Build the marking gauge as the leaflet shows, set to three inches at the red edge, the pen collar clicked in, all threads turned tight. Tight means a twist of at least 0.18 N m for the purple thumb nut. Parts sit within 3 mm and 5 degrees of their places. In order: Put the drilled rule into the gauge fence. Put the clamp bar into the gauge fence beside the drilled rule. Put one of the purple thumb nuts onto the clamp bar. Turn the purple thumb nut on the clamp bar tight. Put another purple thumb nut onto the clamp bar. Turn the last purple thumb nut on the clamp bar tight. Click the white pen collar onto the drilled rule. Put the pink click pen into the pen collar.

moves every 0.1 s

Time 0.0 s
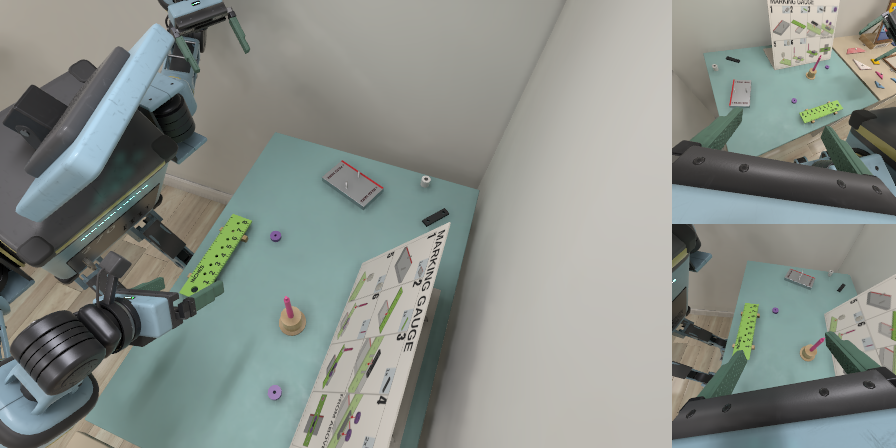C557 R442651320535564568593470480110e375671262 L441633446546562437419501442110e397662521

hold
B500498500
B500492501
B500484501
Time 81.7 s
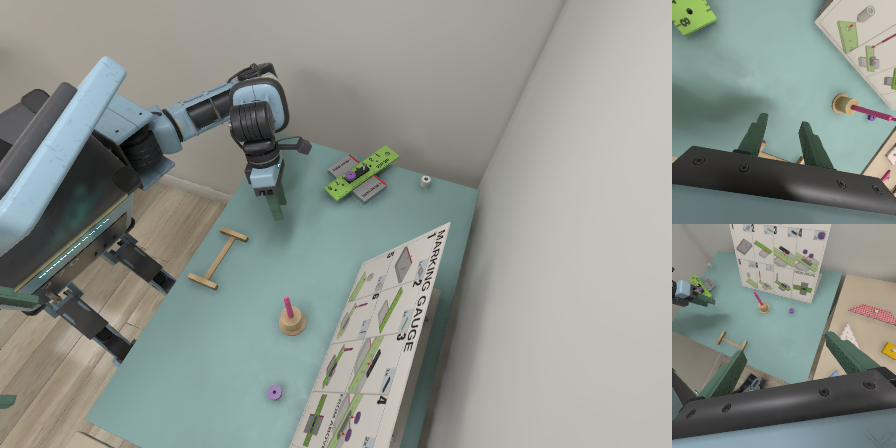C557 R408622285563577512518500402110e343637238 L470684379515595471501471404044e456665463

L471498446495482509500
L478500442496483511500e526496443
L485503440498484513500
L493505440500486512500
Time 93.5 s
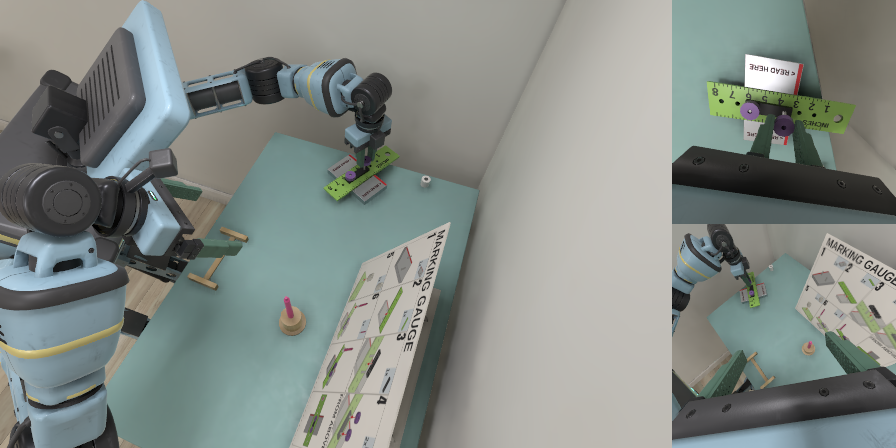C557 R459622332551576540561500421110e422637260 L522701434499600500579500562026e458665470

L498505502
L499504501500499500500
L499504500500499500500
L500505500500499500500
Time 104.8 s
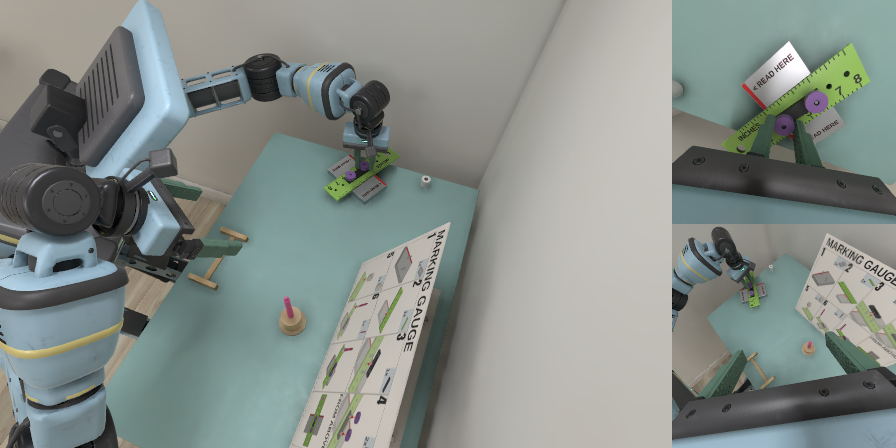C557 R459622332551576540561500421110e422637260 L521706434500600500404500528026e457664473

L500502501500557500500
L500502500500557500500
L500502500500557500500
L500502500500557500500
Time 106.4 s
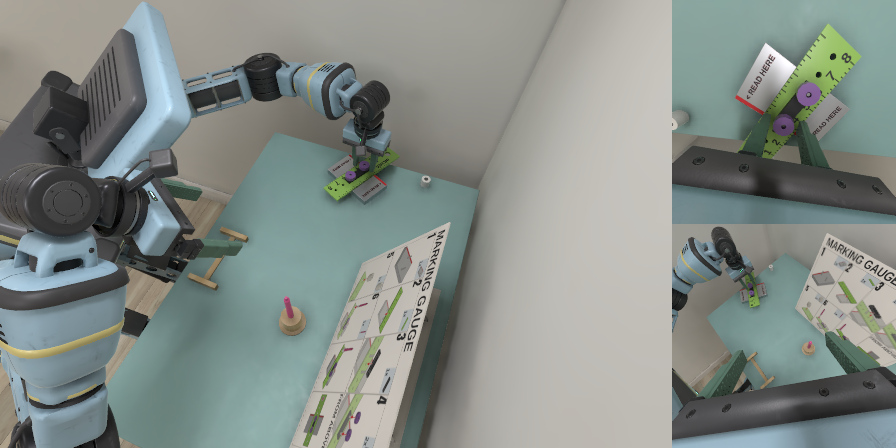C557 R459622332551577540561500421110e422637260 L521706434499600500406500534037e457664473

L500500500500441500500
L500500500500441500500
L500501500500441500500
L500501500500441500500
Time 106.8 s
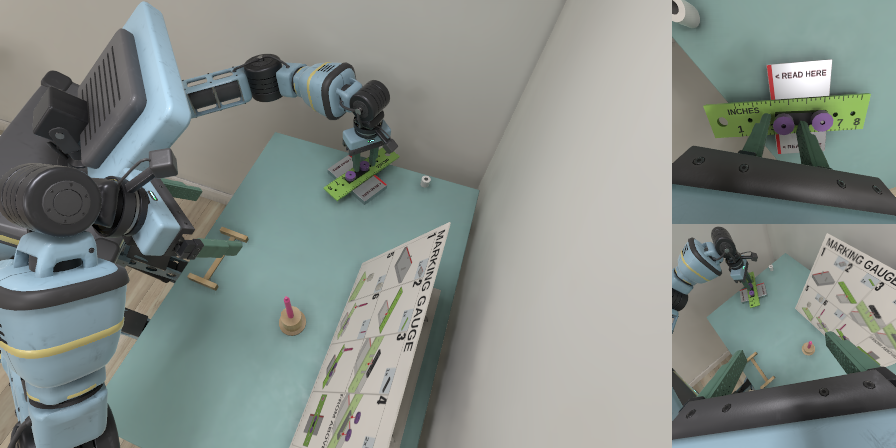C557 R459622332551576540561500421110e422637260 L521706434500600500414500449037e457664473

L500500500500442500500
L500499500500444500500
L500500500500457500500
L500500500500472500500
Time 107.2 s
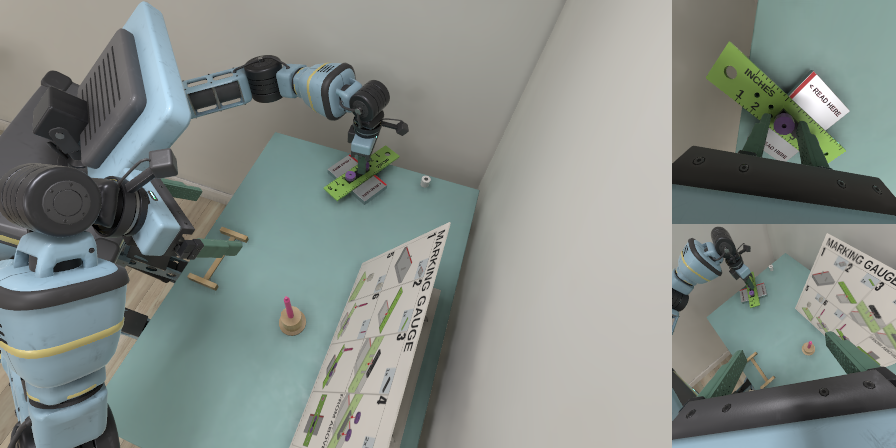C557 R459622332551576540561500421110e422637260 L521706434500600500474500403037e457665473

L500500500500479500500
L500500500500481500500
L500500500500481500500
L500500500500478500500
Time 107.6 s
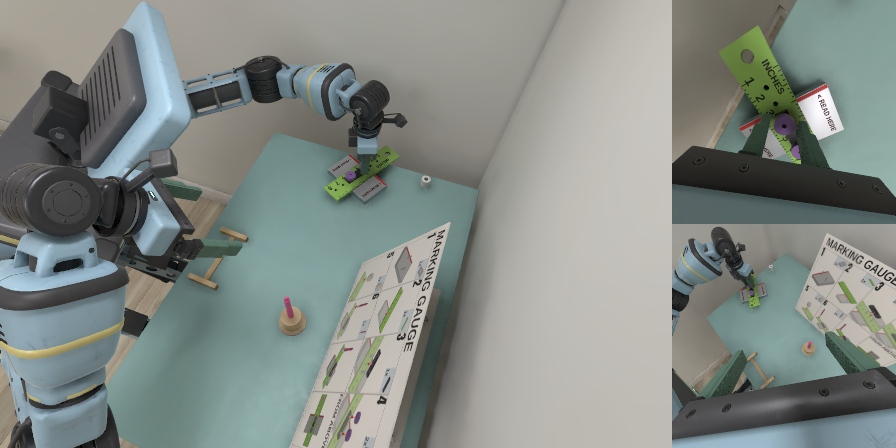C557 R459622332551576540561500421110e422637260 L521706435500600500500500400037e457665473

L500500500500464500500
L500500500500450500500
L500500500500443500500
L500500500500442500500e501498499
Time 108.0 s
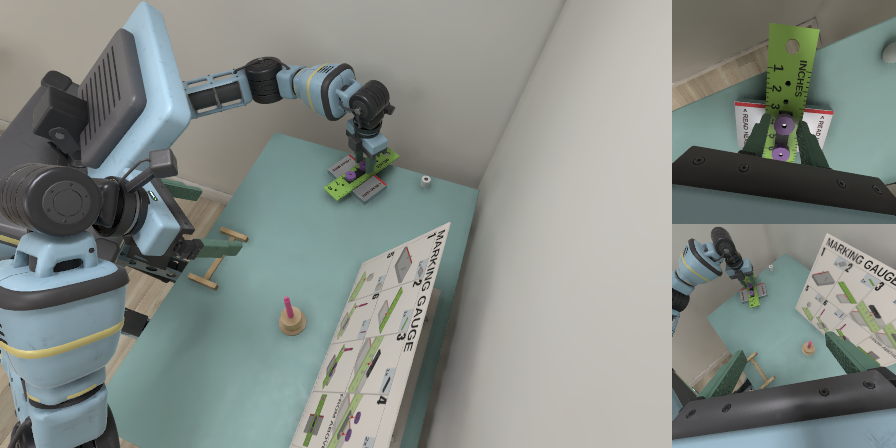C557 R459622332551576540561500421110e422637260 L521706434500600500565500424037e457666473

L500500500500441500500
L500500500500441500500
L500501500500441501500
L500500500500444500500
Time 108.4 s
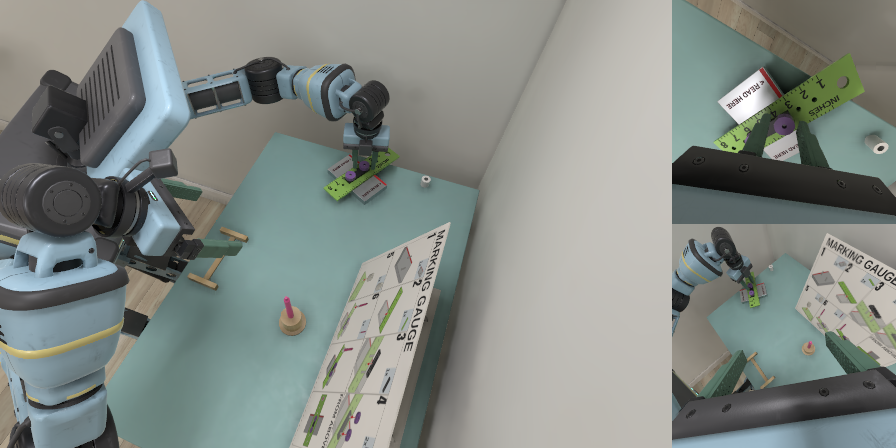C557 R459622332551576540561500421110e422637260 L521706434500600500600500502037e457666472

L500500500500460500500
L500500501499478500463
L500500500499490500500
L500500500500497500500
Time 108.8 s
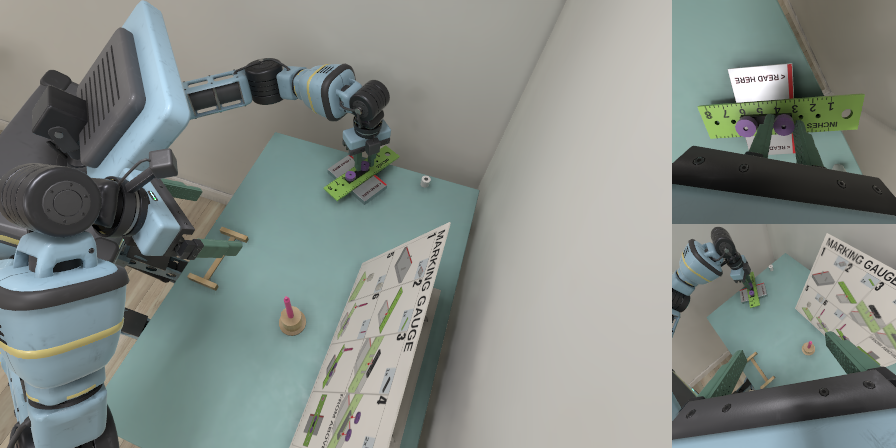C557 R459622332551576540561500421110e422637260 L521706435500600500591500542027e457667472

hold
hold
hold
L500501500500523500500
L500501500500547500500
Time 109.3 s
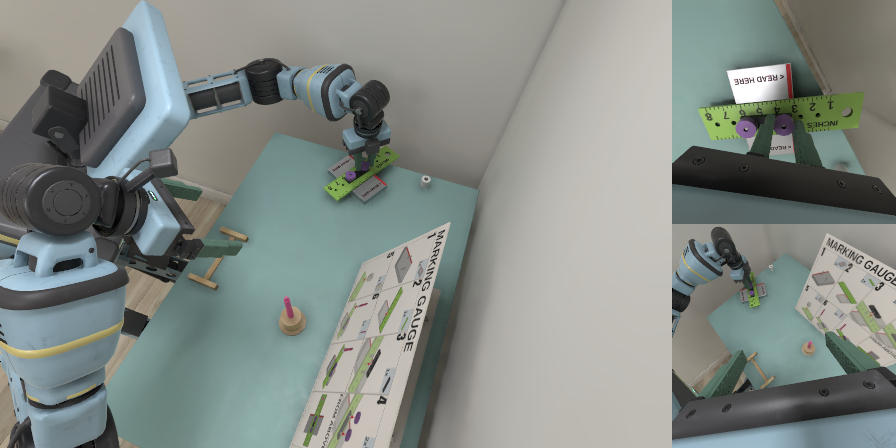C557 R459622332551576540561500421110e422637260 L521706435500600500595500530026e457667472

L500502500500556500500
L500502499500556500500
L500502499500556500500
L500502499500556500500
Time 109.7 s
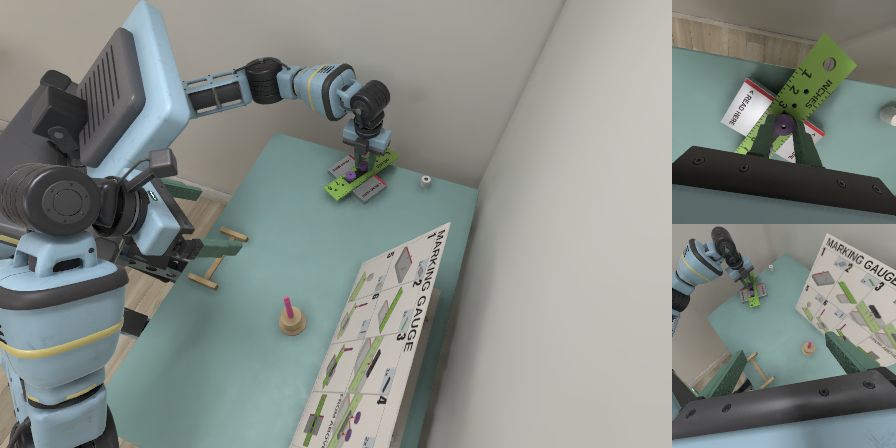C557 R459622332551576540561500421110e422637260 L521706435499600500586500449026e457666472

L499502500500556500500
L499502500500556499500
L499502500500556499500
L499502500500556500500
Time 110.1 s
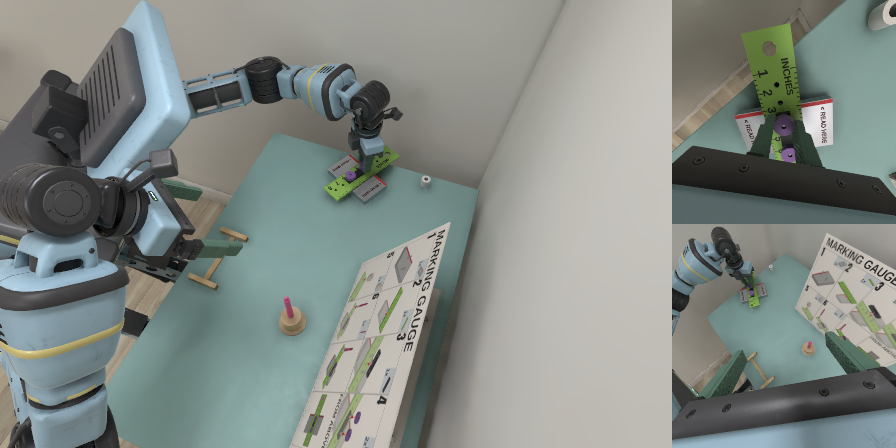C557 R459622332551577540561500421110e422637260 L522706434500600500521500402026e457666472

L499502500500556500500
L499502500500554500500
L499502500500541500500
L499502500500527500500
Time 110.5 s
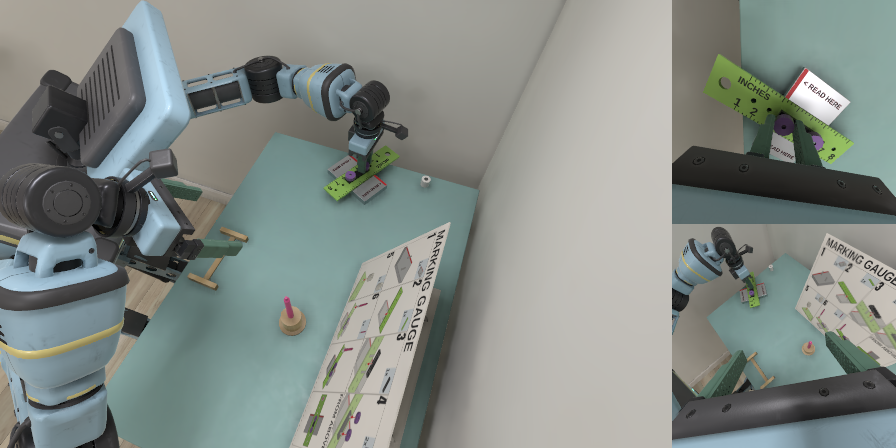C557 R459622332551576540561500421110e422637260 L522706434500600500449500414026e457665472

L499502500500520500500
L499502500500519500500
L499502500500519501500
L499502500500518501500
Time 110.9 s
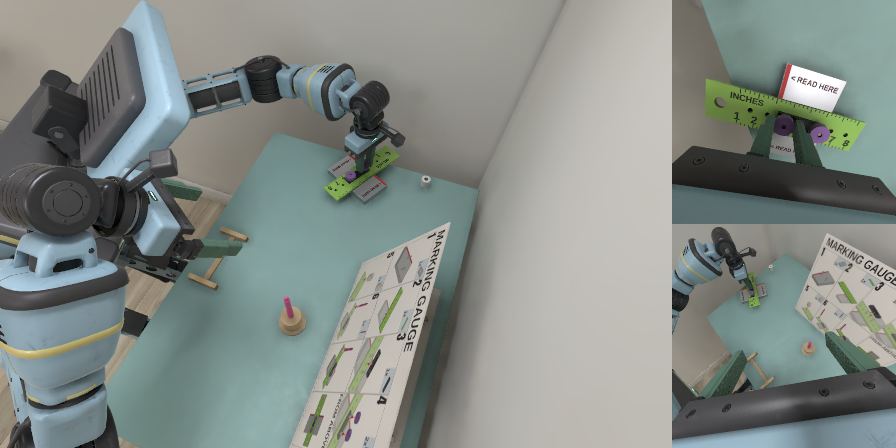C557 R459622332551576540561500421110e422637260 L522706434500600500426500433026e457665472

L499502501500518500500e499498502
L499502501500518500500
L499502501500518501500
L499502501500519501500
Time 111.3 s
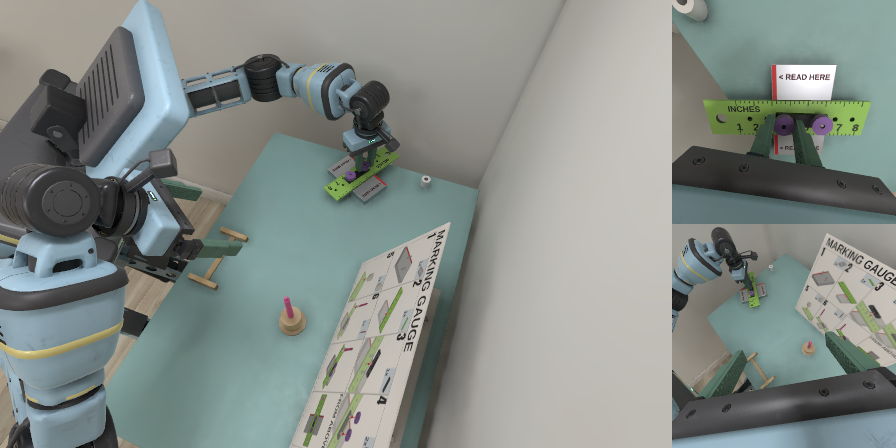C557 R459622332551576540561500421110e422637260 L521706434500600500411500455026e456664473

L499502501500519500500
L499502501500521500500
L499502501501533501500
L499502501501547500500
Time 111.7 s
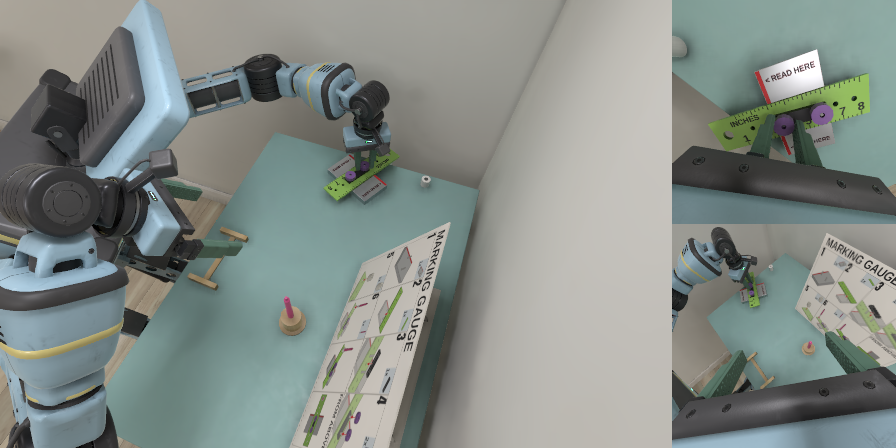C557 R459622332551576540561500421110e422637260 L521706434500600500400500491026e456664473

L500502501501555500500
L500502501501556500500
L500502501500556500500
L500502501500556500500
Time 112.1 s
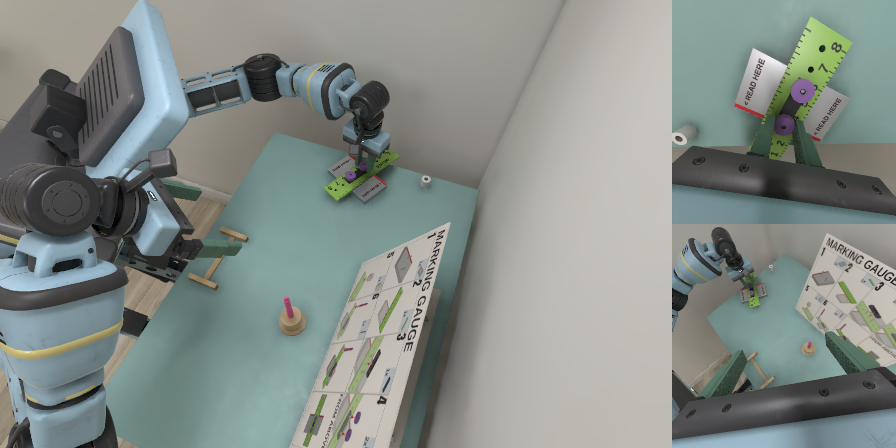C557 R459622332551576540561500421110e422637260 L521706434500600500425500567026e456664473

L500502501501556500500
L500502501501556500500
L500502500500556500500
L500502500500552500511
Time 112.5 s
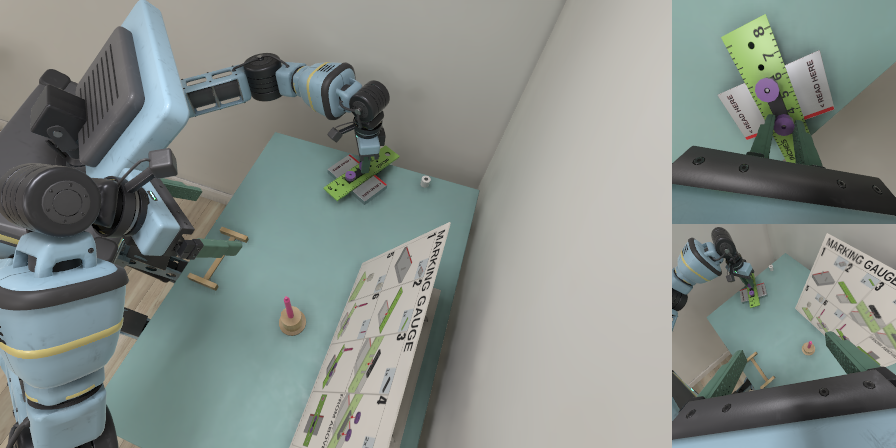C557 R459622332551576540561500421110e422637260 L521706434500600500499500600026e456664473

L500501500500529500500
L500500500500501500500
L500500500500473500500
L500500500500452500500
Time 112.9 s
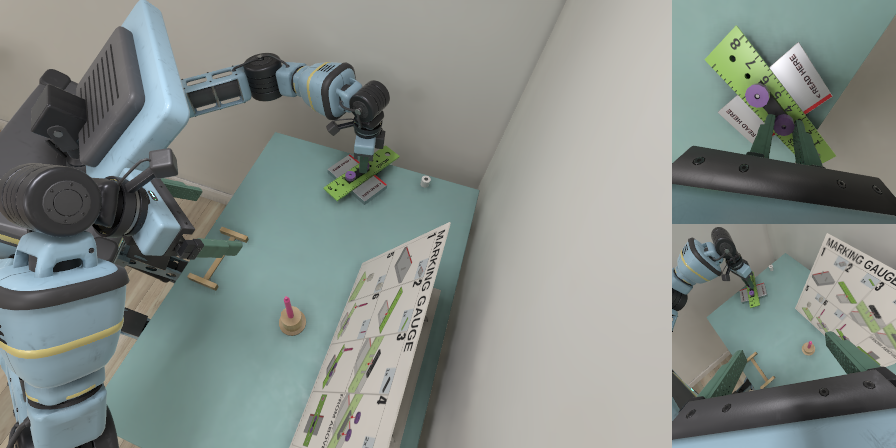C557 R459622332551577540561500421110e422637260 L521706434500600500508500600030e456664473

L500500500500443500500
L500500500500441500500e501496500
L500500500500441500500
L500500500500441500500
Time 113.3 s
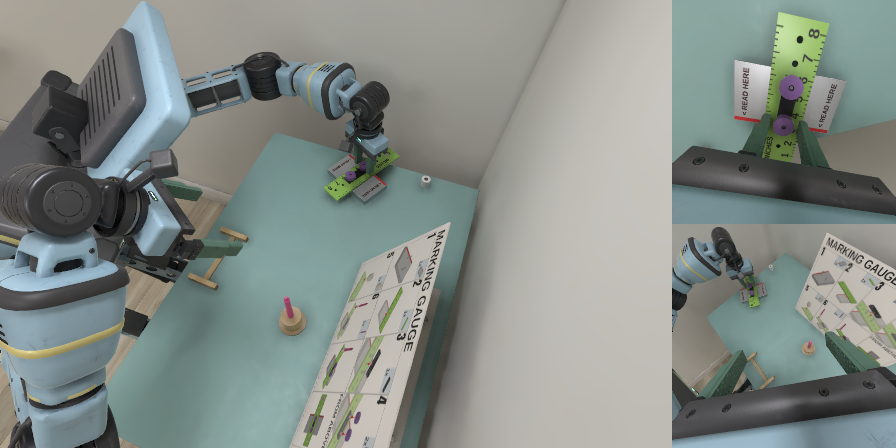C557 R459622332551577540561500421110e422637260 L521706434500600500429500571037e456663473

L501499500500441500500
L500500500500441500500
L500500500500441500500
L500500500500441500500
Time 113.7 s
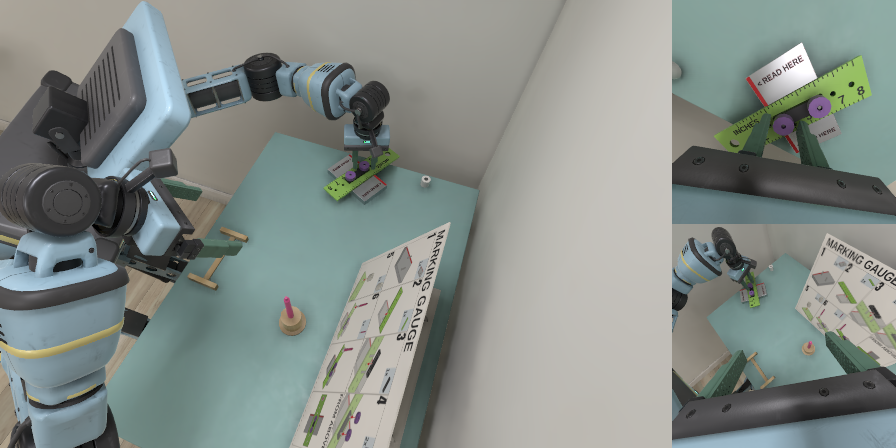C557 R459622332551576540561500421110e422637260 L521706434500600500400500502037e457664473

L500500500500441500500
L500501500500441500500
L500501500500441500500
L500500500500441500500
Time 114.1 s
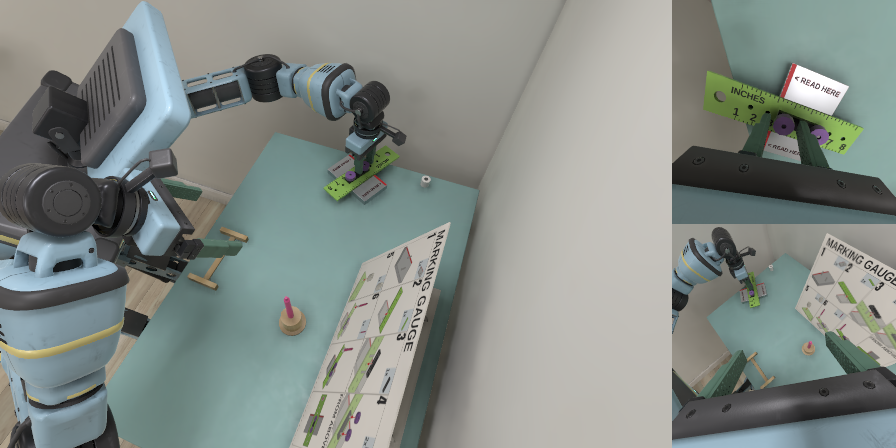C557 R459622332551576540561500421110e422637260 L521706434499600500444500417037e457665473

L500499500500442500500
L500500500500444500500
L500500500500457500500
L500500500500472500500
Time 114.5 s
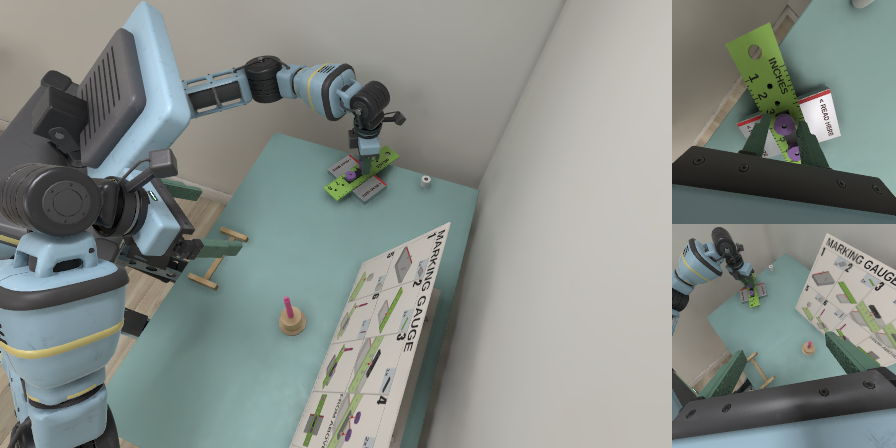C557 R459622332551576540561500421110e422637260 L521706435499600500517500402037e457665472

L500500500500479500500
L500500500500481500500
L500500500500481500500
L500500500500478500500
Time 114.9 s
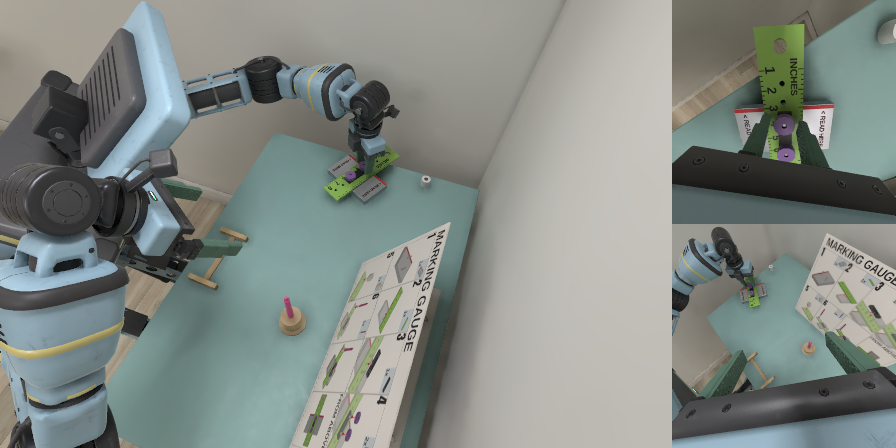C557 R459622332551576540561500421110e422637260 L521706435500600500546500411037e457665472

L500500500500465500500
L500500500500450500500
L500500500500443500500
L500500500500441500500
